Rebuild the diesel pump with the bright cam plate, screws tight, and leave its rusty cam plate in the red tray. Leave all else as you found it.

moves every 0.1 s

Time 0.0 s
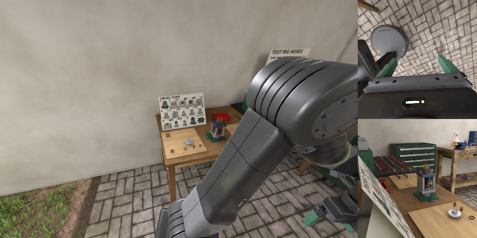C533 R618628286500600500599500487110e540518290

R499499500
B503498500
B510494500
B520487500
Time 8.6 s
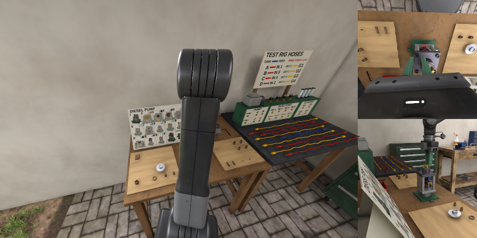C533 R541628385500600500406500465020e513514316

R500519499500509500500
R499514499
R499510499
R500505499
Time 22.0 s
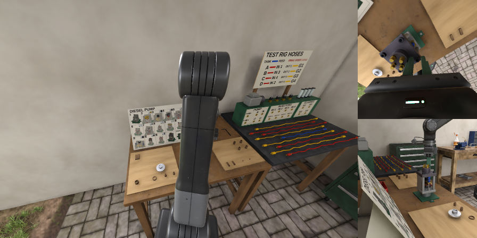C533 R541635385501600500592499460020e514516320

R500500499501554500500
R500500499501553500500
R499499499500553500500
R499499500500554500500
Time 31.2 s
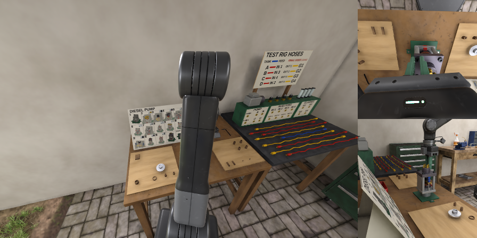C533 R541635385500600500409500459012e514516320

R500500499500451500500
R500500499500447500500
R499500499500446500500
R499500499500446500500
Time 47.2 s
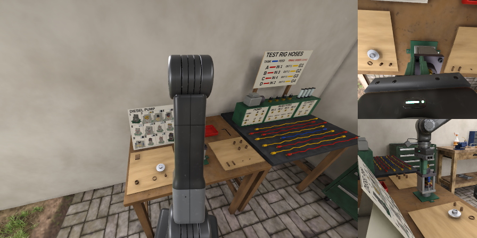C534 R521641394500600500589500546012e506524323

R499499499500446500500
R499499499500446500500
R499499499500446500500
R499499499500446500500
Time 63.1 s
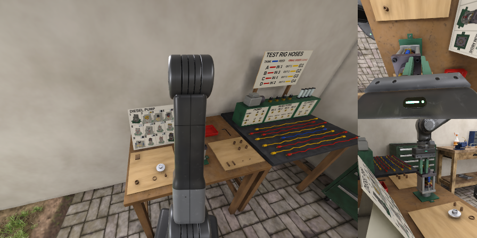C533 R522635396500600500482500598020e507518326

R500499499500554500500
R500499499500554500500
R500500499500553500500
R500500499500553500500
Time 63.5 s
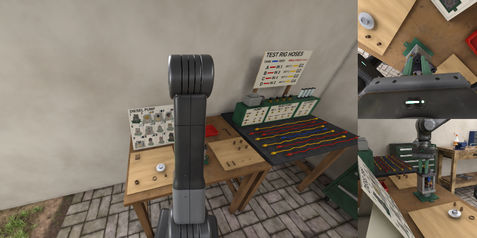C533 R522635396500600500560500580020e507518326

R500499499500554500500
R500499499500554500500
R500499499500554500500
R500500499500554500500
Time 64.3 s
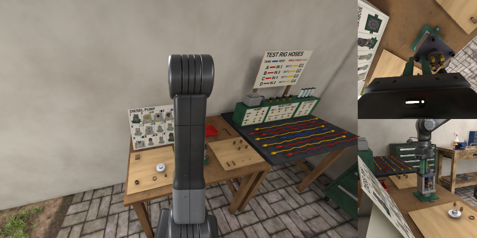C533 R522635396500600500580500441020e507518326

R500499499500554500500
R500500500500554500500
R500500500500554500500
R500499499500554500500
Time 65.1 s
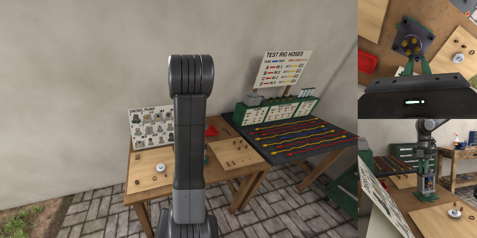C533 R522635397500600500426500433020e507518326

R500499499500542500500
R500499499500519500500
hold
hold
hold
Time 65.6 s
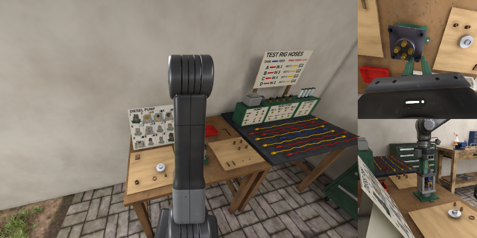C533 R522635396500600500411500455020e507518326

R500499499500500500481
hold
hold
hold
hold
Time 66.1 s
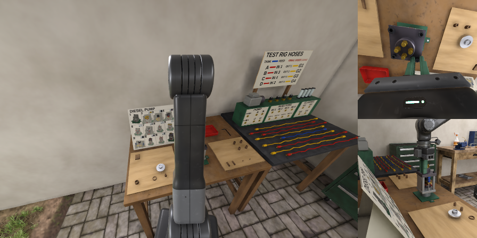C533 R522635396500600500411500455012e507518326

hold
R499500499501488500500
R499500499501466500500
R499500499500451500500
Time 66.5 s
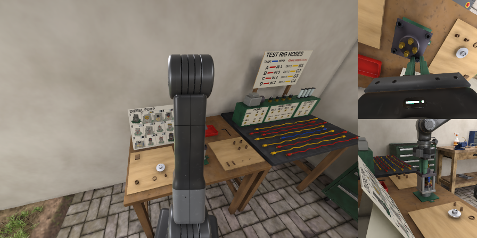C534 R521640394500600500432501427012e506523323

R499499499500446500500
R499499499500446500500
R499500499500446500500
R499500499500446500500
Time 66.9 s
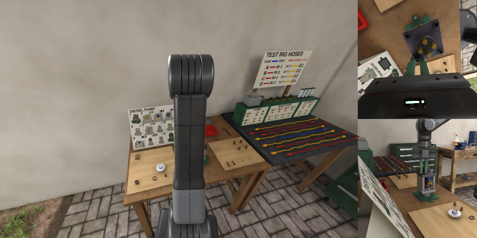C534 R521640394500600501508501400012e506523323

R499500499499446500500
R499500499499446500500
R499500499500446500500
R499499499500446500500
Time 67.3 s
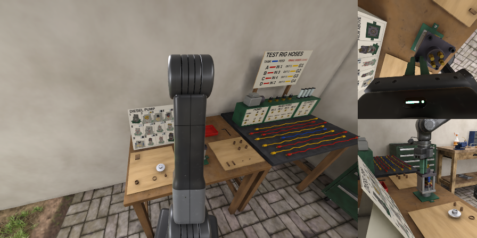C534 R521640394500600500579500439012e506523323

R499499499500446500500
R499499499500446500500
R499499499500447500500
R499499499499447500500
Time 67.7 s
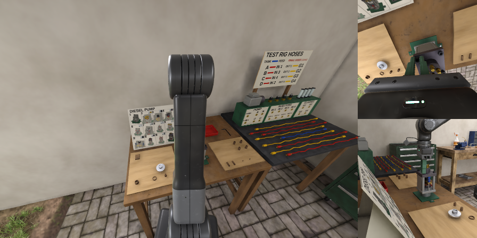C534 R521640394500600500599500517012e506523323

R499499499499446500500
R499499499500446500500
R499500499500446500500
R499500499500446500500
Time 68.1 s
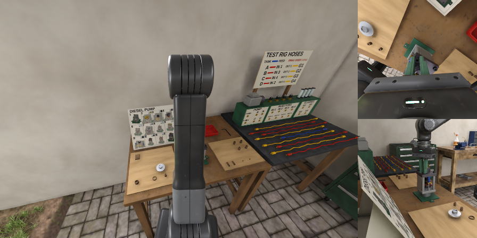C534 R521640394501600500563500578012e506523323

R499500499500446501500
R499500499500446501500
R499499499500446500500
R500499499500446500500
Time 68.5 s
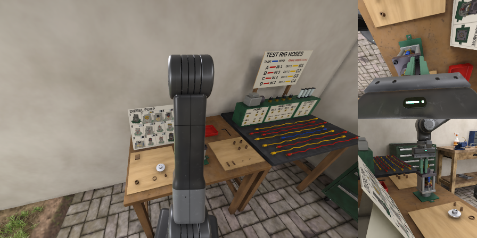C534 R521640394500600500484500599012e506523323

R500499499500446500500
R499499499500446500500
R499499499500447500500
R499499499500459500514
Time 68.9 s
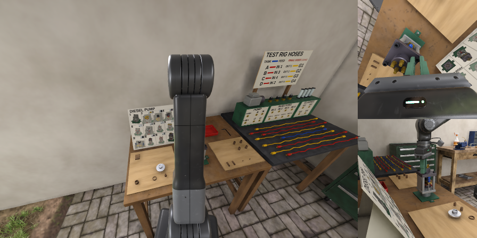C534 R521640394501600500413500549012e506523323

R499500499500480500507
hold
hold
R500499499
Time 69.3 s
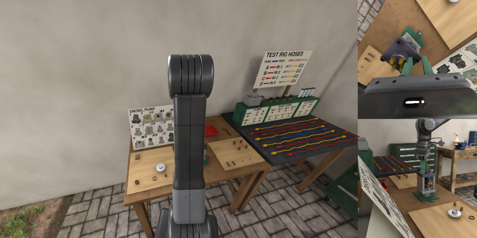C533 R522634396501600500409500540026e507518326

hold
hold
hold
hold
hold
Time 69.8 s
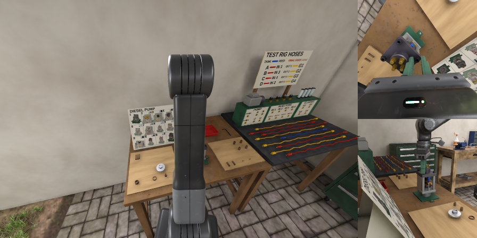C533 R522634396500600500409500541019e507518326

R500500499500513500500
R500500499500535500500
R500499499500549500500
R500499499500553500500
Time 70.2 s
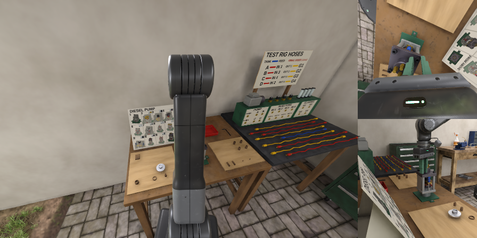C533 R522634396500600500444501583019e507518326

R500499499500553500500
R500500499500554500500
R500500499500554500500
R500499499500554500500
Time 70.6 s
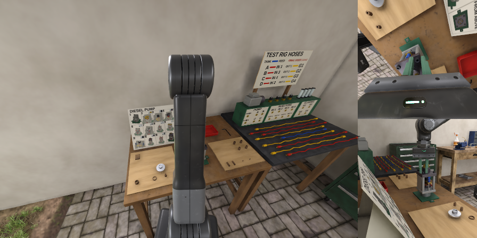C533 R522634396500600499523501597019e507518326

R500499499500554500500
R500499499500553500500
R500500499500553500500
R500500499500554500500
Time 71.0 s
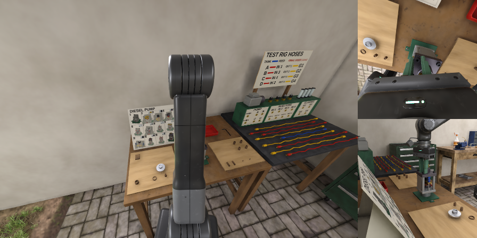C533 R522634396500600500582500557019e507518326

R500500499500554500500
R500499499500554500500
R500499499500554500500
R500499499500554500500
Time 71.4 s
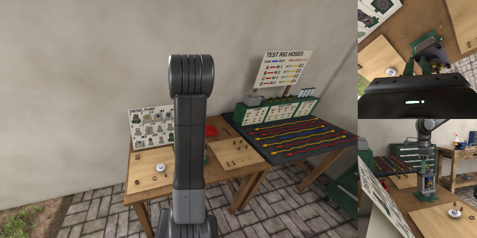C533 R522634396500600500595500468019e507518326

R500499499500554500500
R500499499500553500500
R500500499500553500500
R500500499500554500500
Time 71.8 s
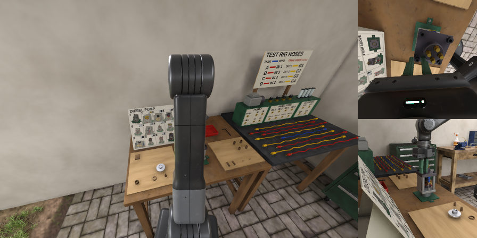C533 R522634396500600500540500409019e507518326

R500500499500554500500
R500499499500554500500
R500499499500554500500
R500499500500554500500
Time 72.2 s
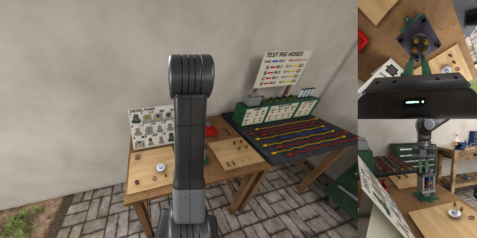C533 R522634396500600500459500409019e507518326

R500499500500553499500
R500500499500553499500
R500500498501542500500
R500499499501520500500
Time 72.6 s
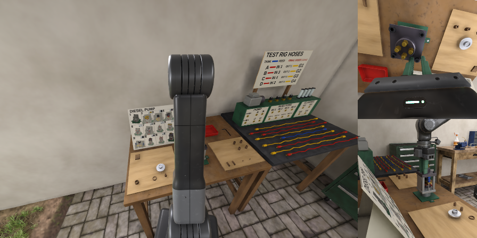C533 R522634396500600500411500455019e507518326

hold
hold
hold
R500500499500500500481
hold
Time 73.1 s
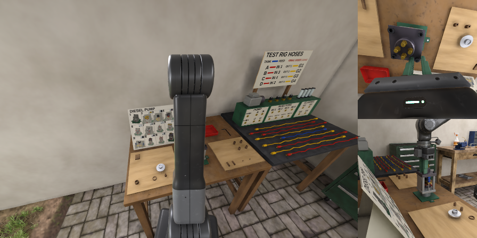C533 R522634396500600500410500456017e507518326

hold
hold
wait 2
R499499499500487500500
R499499499500465500500
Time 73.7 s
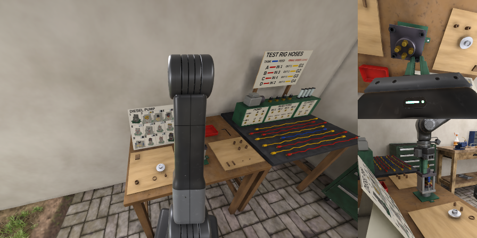C534 R521640394501600500415501448012e506523323

R499499499500451500500
R499499499500447500500
R499499499500446500500
R499499499500445500500
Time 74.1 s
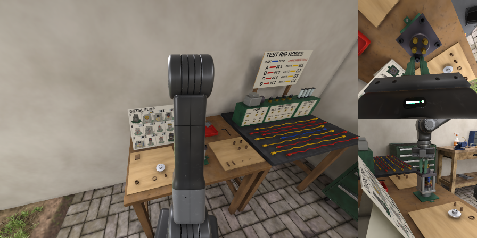C534 R521640394501600500476501403012e506523323

R499499499500445500500
R499499499499446500500
R499499499499446500500
R499499499500446501500
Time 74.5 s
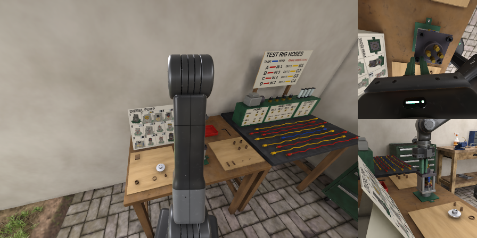C534 R521640394501600500556500417012e506523323

R500499499500446501500
R500499499500446500500
R499499499500446500500
R499499499500446500500
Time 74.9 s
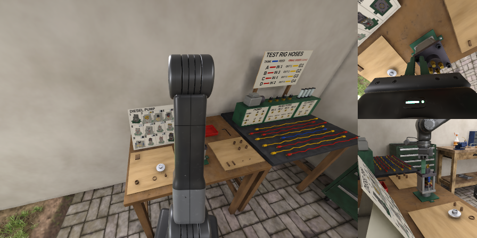C533 R522634396500600500597500475012e507518326

R499499499500446500500
R499499499500446500500
R499499499500446500500
R499499499500446500500
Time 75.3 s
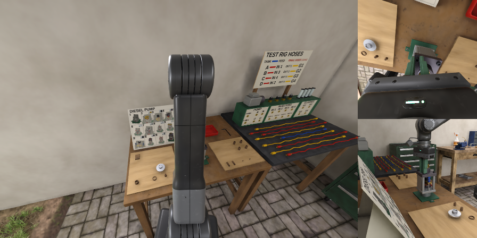C534 R521640394500600500577500564012e507523323

R499499499500446500500
R499499499500446500500
R499499499500447500500
R500499499500447500500
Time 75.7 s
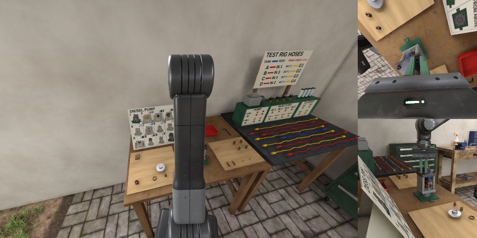C534 R521640394500600500505500600012e507523323

R500498499500446500500
R500498499500446500500
R500498499500446500500
R500498499500446500500
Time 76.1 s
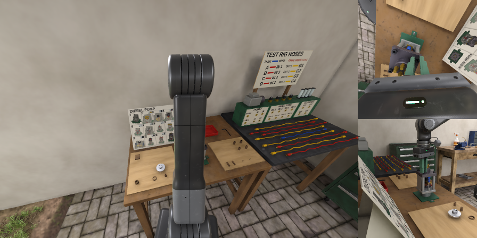C533 R522634397501600500430501572012e507517326

R500499499500459501500
R500499499500481501500
hold
hold
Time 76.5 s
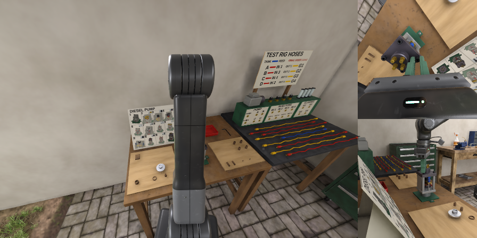C533 R522633396500600500409500541012e507517325

hold
R500500499
R500501499500500500514
R500501499500500500507
hold
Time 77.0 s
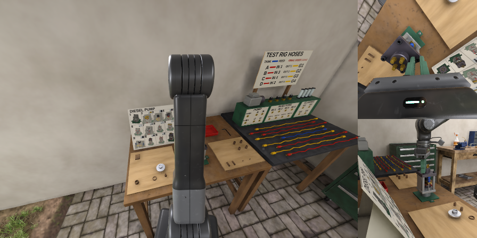C533 R522634396500600500409500541012e507518326

hold
hold
hold
hold
R500498499500506500500
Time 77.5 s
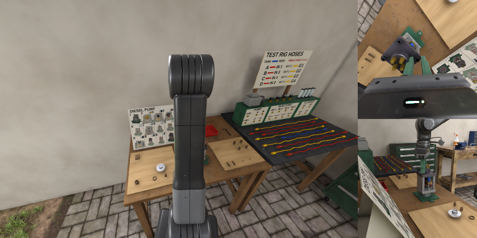C533 R522634396500600500409500542019e507518326

R500496499500514500500
R500493499501526500500
R500491499500537500500
R500489498500545500500
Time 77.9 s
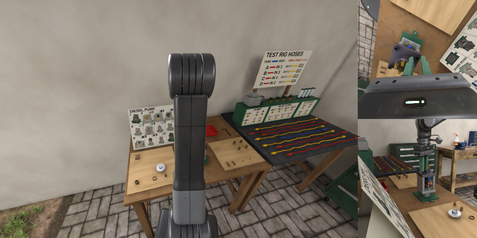C533 R522631397500600500431500572019e507517324

R500488499500550500500
R499487499500551500500
R500487500500551500500
R501488499500552500500
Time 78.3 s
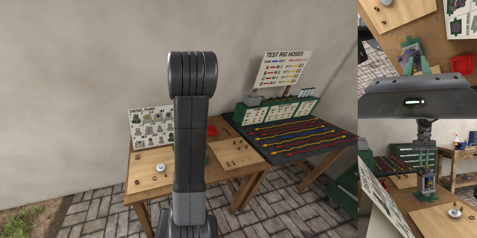C533 R522625397500600500511500599019e507516321

R502491499500552500500
R505494501500551500500
R509497502500551500500
R510500501500552500500
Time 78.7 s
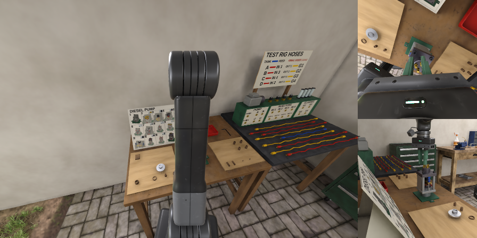C533 R524623397500600500572500569019e508515320

R510500501500552500500
R509499502500552500500
R509499502500552500500
R510500501500551500500
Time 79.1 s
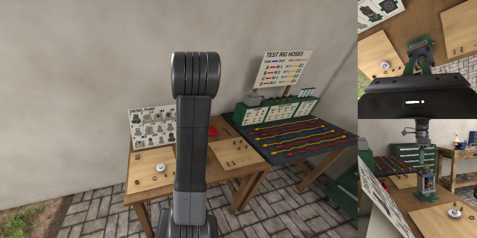C533 R529623398500600500599500486019e509516321

R510500501500551500500
R509500502500552500500
R510499502500552500500
R510499501500551500500
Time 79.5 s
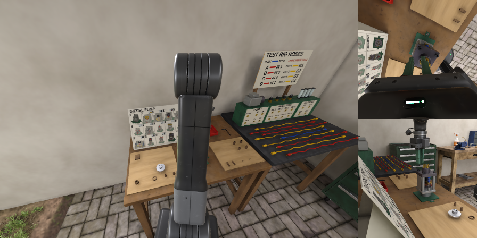C533 R533623399500600500559500419019e511517323

R509500501501551500500
R509500501501552500500
R509501501500552500500
R505505501500551500500
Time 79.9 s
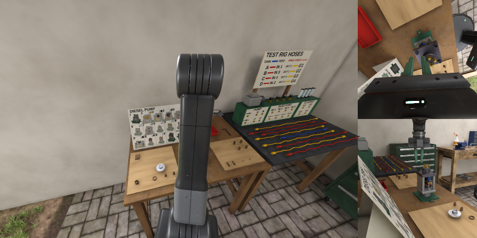C533 R537624400500600500493500400019e512517325

R502508500500551500500
R500510499500551500500
R500510499500549500500
R500509499500543500500
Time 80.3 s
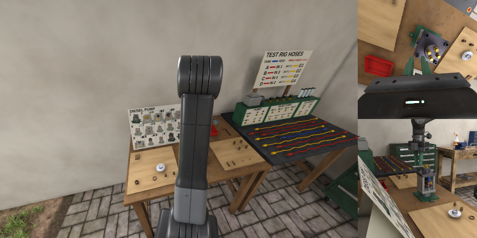C533 R538629400500600500420499440019e513518327

R500509499500535499500
R499510499501523499500
R499511499501512500500
R500510499500505500500
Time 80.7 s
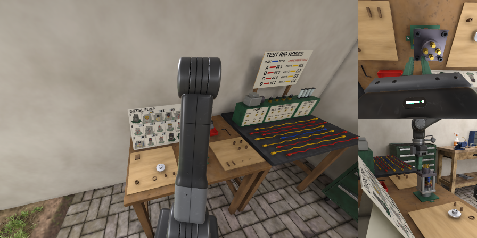C533 R537633400500600500406500467019e513519330

R500509499500502500500
R500505499
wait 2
R499499499500500500481
hold
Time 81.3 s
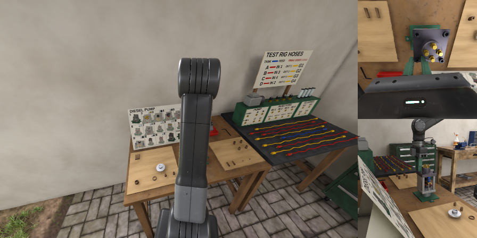C534 R536641398500600500405500467019e513526328

hold
hold
hold
hold
